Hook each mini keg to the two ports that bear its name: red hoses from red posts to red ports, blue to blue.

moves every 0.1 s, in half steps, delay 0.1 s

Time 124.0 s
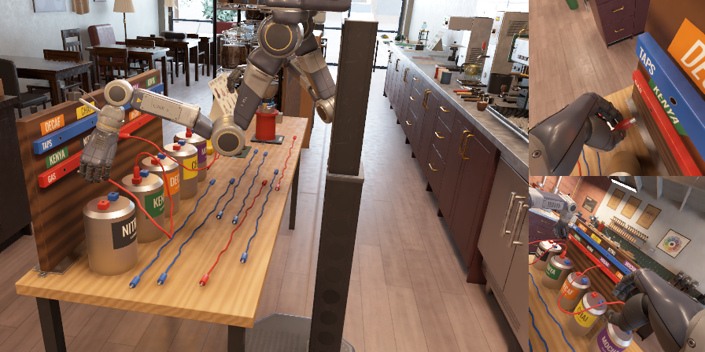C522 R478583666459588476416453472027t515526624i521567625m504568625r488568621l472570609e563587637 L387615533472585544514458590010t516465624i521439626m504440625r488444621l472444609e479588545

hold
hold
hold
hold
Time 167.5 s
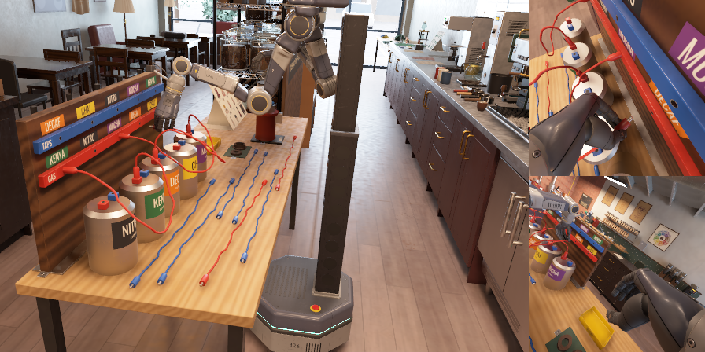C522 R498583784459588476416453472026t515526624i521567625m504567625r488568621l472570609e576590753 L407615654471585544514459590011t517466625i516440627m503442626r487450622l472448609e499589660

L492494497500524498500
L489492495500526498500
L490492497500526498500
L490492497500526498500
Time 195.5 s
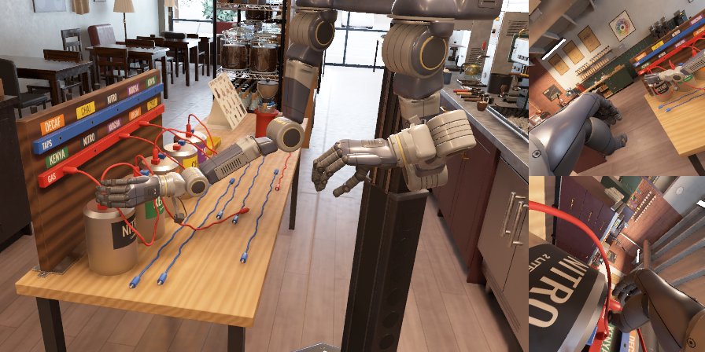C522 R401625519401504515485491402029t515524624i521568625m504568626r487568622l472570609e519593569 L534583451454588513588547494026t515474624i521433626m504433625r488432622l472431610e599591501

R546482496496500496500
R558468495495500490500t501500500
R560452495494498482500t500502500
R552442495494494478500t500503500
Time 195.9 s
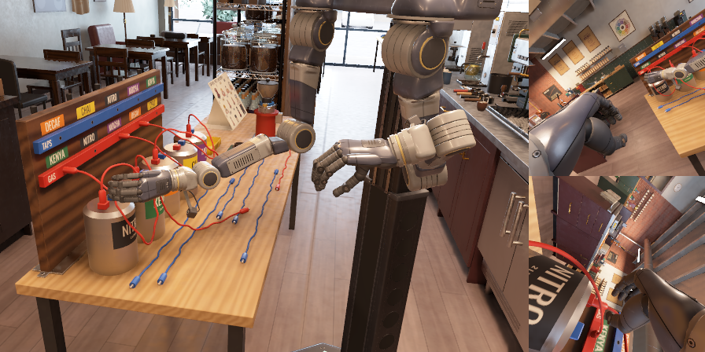C522 R411620517402511514484489402029t516523624i521567625m504567625r487568622l472570609e528595573 L534583451454588513588547494026t515474624i521433626m504433625r488432622l472431610e599591501

R542438498494492474500
R537436507491492471500
R542438516489494469500t499501500
R556444543483496465500
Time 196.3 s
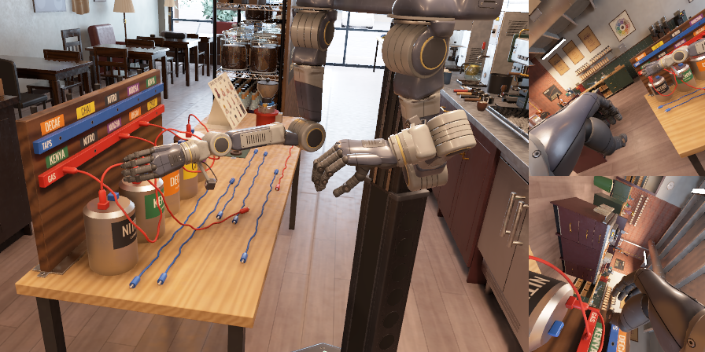C522 R420607517406532507488486402026t516526624i521567625m504567625r487568622l472570609e536596580 L534583451454588513588547494026t515474624i521433626m504433625r488432622l472431610e599591501

R572450566476496462500
R582458581469498465500
R582466589465504467500e561476593
R583472593465506467500
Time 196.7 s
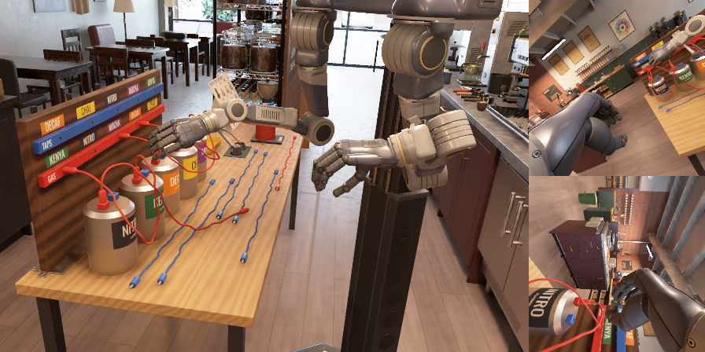C522 R437598532418557496484470406026t515527624i521567625m504567625r487568622l472570609e545594593 L534583451454588513588547494026t515474624i521433626m504433625r488432622l472431610e599591501

R581472591465508467500
R580470589468510461500
R580470587472508456500
R576470581476506454500
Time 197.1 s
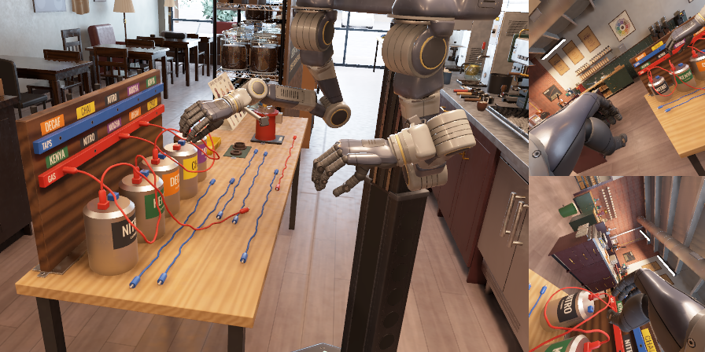C522 R456591551436575484468455417026t515527624i521567625m504567625r487568622l472570609e560584613 L534583451454588513588547494026t515474624i521433626m504433625r488432622l472431610e599591501

R571470578478504454500
R567474574476502456500
R563478571472500458500
R554480563473498466500
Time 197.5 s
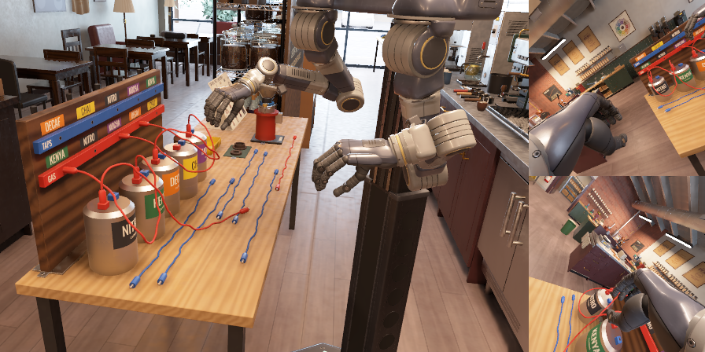C522 R473585566463588469452454426026t515527624i521567625m504567625r487568622l472570609e573572621 L535583451454588513588547494026t515474624i521433626m504433625r488432622l472431610e599591501

R543484554478498474500
R523492532489500485500
R505500514495502494500
hold
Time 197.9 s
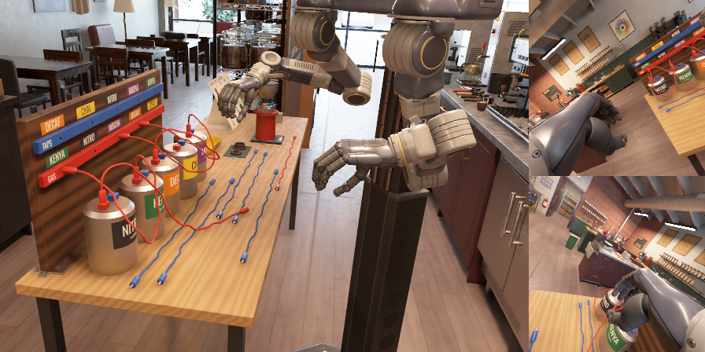C522 R482582575478588457445453431026t515527624i521567625m504567625r487568622l472570609e579567621 L535583451454588513588547494026t515474624i521433626m504433625r488432622l472431610e599591501

hold
R498500500
hold
B500498497
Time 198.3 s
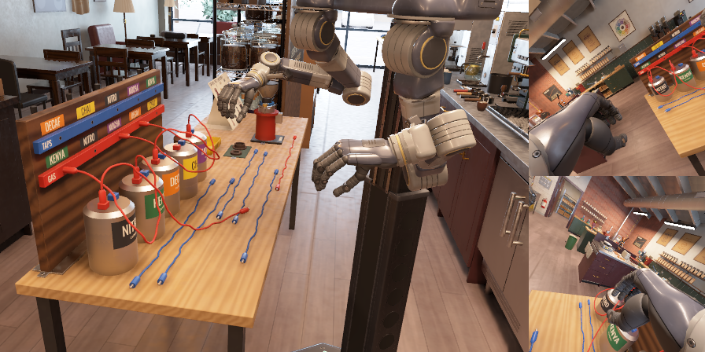C522 R481583575478588457445452431026t515527624i521567625m504567625r487568622l472570609e579567621 L535583451454588513588547494026t515474624i521433626m504433625r488432622l472431610e599591501

B501491487
B503483474
B504474461
B505467449
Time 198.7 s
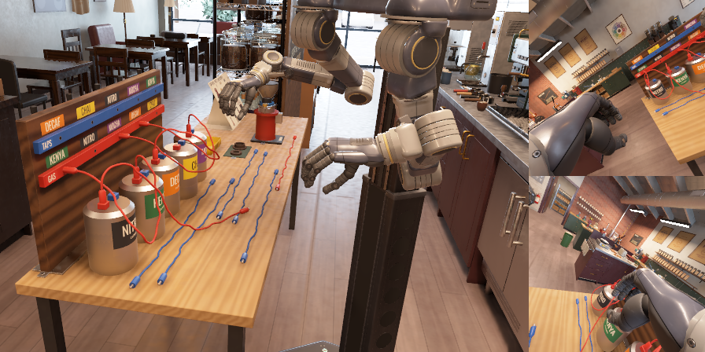C522 R481582583475588459441453435026t515527624i521567625m504567625r487568622l472570609e580567624 L528583457455588516588547489026t515474624i521433626m504433625r488432622l472431610e595591503

B505460440
B505456434
B505454430
B505453428
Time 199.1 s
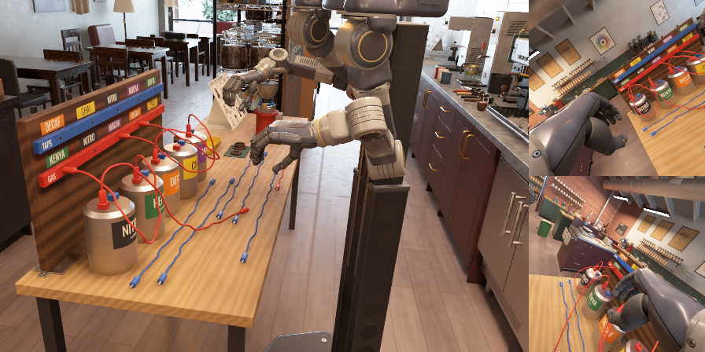C522 R481583618468588464429453447026t515527624i521567625m504567625r487568622l472570609e586567637 L502583485459588524584547473026t515474624i521433626m504433625r488432622l472431610e580591515

B505454429
B504457433
B504461440
B504467450
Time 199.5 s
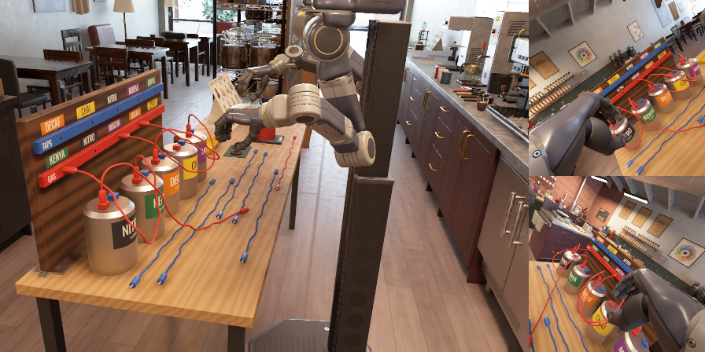C522 R490583654461588471420452464026t515527624i521567625m504567625r487568622l472570609e597567650 L482583520465588532576547455026t515474624i521433626m504433625r488432622l472431610e564591532

B504474461
B503483473
B501492486
hold
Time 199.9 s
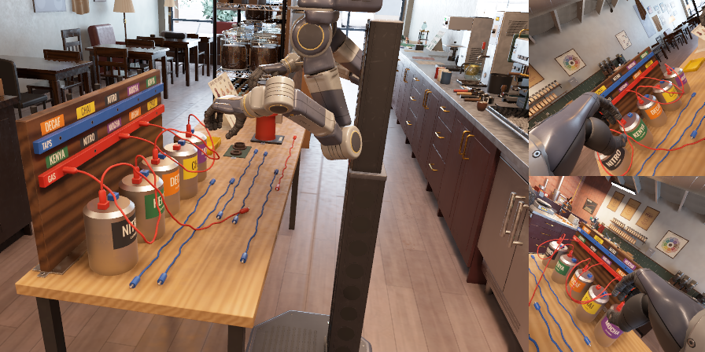C522 R498583672458587475416452473026t515527624i521567625m504567625r487568622l472570609e605567656 L476583539469588535571547447026t515474624i521433626m504433625r488432622l472431610e556591544

hold
hold
hold
hold
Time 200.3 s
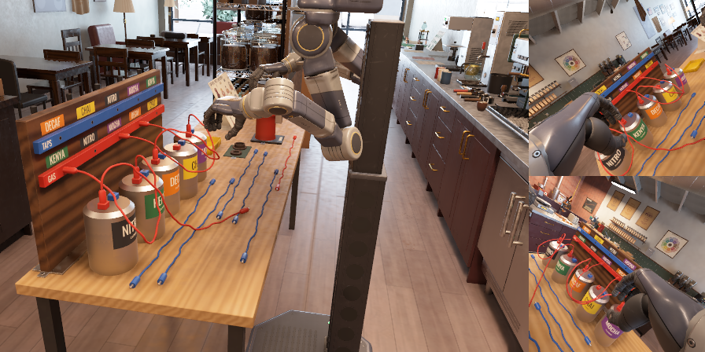C522 R498583670458588476416453473026t515527624i521567625m504567625r487568622l472570609e605567656 L476583537469588536571547447026t515474624i521433626m504433625r488432622l472431610e556591545

L502534546490504483500i500501500r500502500l500502500
L503570582483510463500t501493499i500505499m500502500
L504580590482510461500t500498500i500503500m500503500r500502500
L502578586483508467500t500492498i500505499m500502499
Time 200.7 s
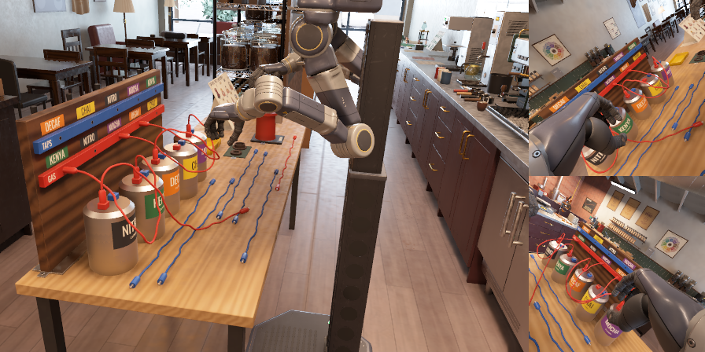C522 R498583671458588476416452473026t515527624i521567625m504567625r487568622l472570609e605567656 L477593549486595529575529440021t515471624i521435625m504434625r488434622l472432610e563588542

L500578584483508471500t499502500i500499500m501500500
L498580587484506473500t500502501m500500501
L500584592484500477500
L505586596486496481500m500501500
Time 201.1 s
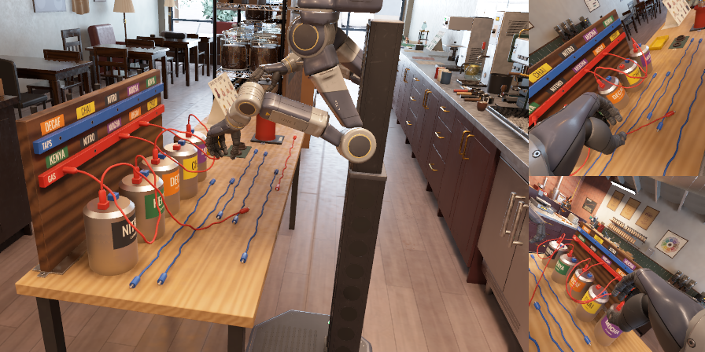C522 R498583671458588476416452473026t515527624i521567625m504567625r487568622l472570609e605567656 L477609566507598519575507435020t515470624i521436625m504434625r488435622l472432610e563587533

L511584595491492487500
L517584593493488491500
L522582588497484494500
L525576580500480498500
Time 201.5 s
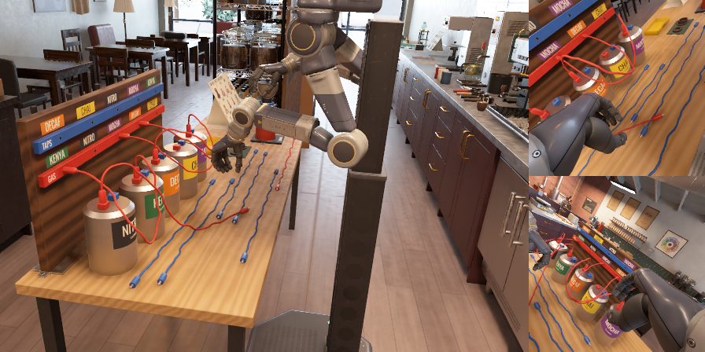C522 R498583671458588476416452473026t515527624i521567625m504567625r487568622l472570609e605567656 L480630589519598511580491440021t515471625i521435625m504435625r488435622l472432610e558589529

L527568572500478502500
L526562564502480504500
L523560554503482506500
L520560546501482508500
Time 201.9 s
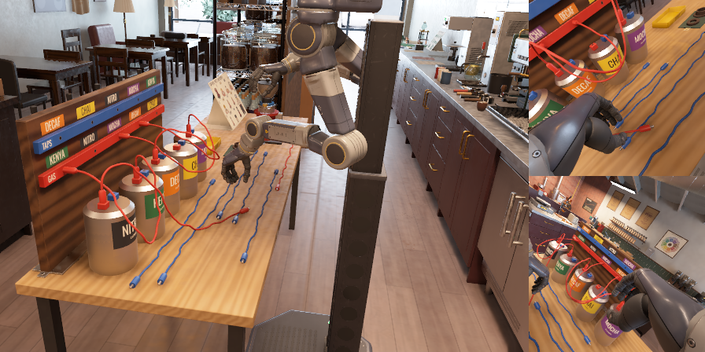C522 R498583671458588476416452473026t515527624i521567625m504567625r487568622l472570609e605567656 L486645605516598514588493453021t515471625i521435625m504435625r488435622l472432610e556590529

L517562537501484510500
L514564525501486512500
L509562511501488514500
L506558501503492514500
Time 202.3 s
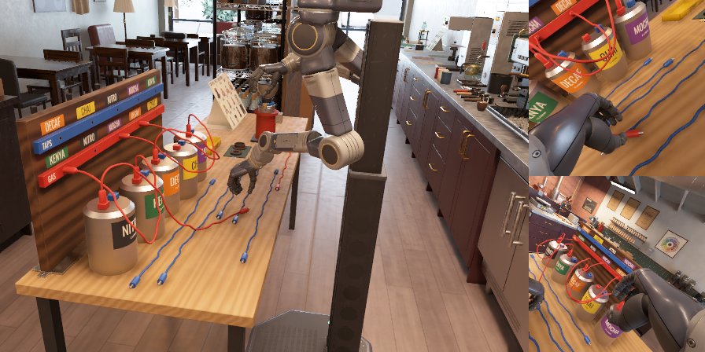C522 R498583671458588476416452473026t515527624i521567625m504567625r487568622l472570609e605567656 L489658612507599515593499462021t515471625i521435625m504435625r488435622l472432610e554591531

L506544497503494510500
L504526498501496506500
L500510498
hold
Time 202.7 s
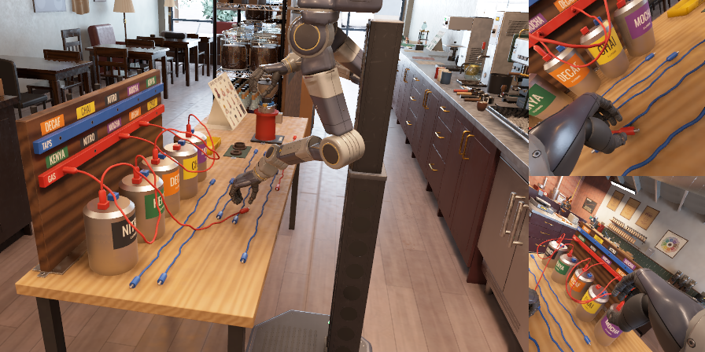C522 R498583671458588476416452473026t515527624i521567625m504567625r487568622l472570609e605567656 L490668612499599516594507467021t515471625i521435625m504435625r488435622l472432610e555591533

L500500498
hold
L500502498500502500500t500499500r500501500l500502500
L498506498500514500500t500494499i500502500m500501500
L496510498498526502500t500499500r500501500
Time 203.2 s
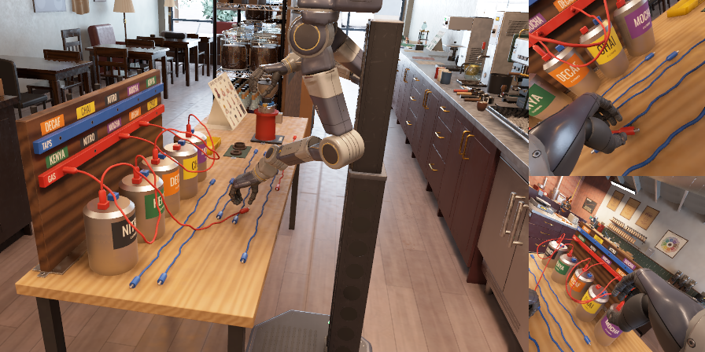C522 R498583671458588476416452473026t515527624i521567625m504567625r487568622l472570609e605567656 L490668612499599516593507465021t515471625i521435625m504435625r488435622l472433610e555591533

L496512496498532502500
L494512497498532502500
L494512497498532502500
L496514496498530502500
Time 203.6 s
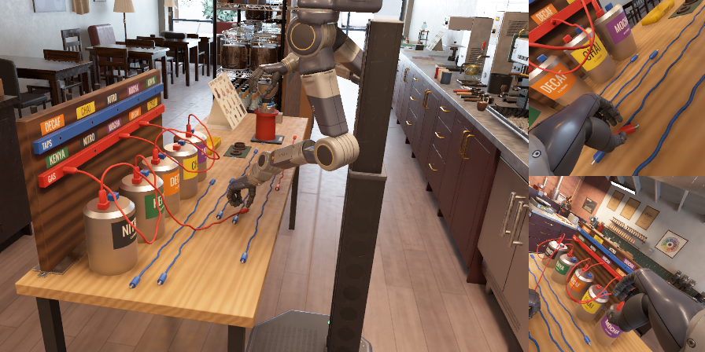C522 R498583671458588476416452473026t515527624i521567625m504567625r487568622l472570609e605567656 L488671612501599514582507444018t515470625i521437625m504436625r488436621l472434610e551592530

L496516500500518502500
L498520500500506500500
L502520498
L502518498
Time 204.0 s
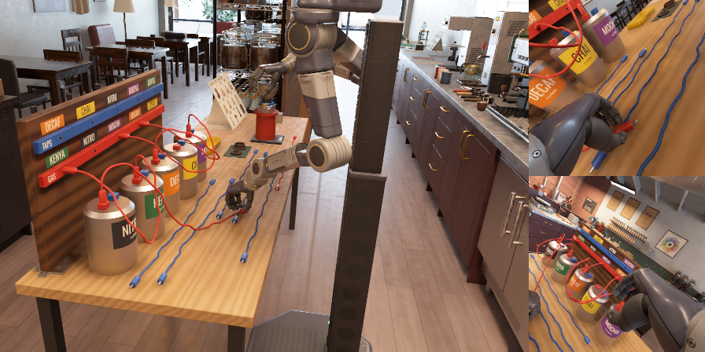C522 R498583671458588476416452473026t515527624i521567625m504567625r487568622l472570609e605567656 L488675612502599514575507434018t515470625i521437625m504436625r488436621l472434610e546593529

L507512493
L513508489
L511510491
L505512493
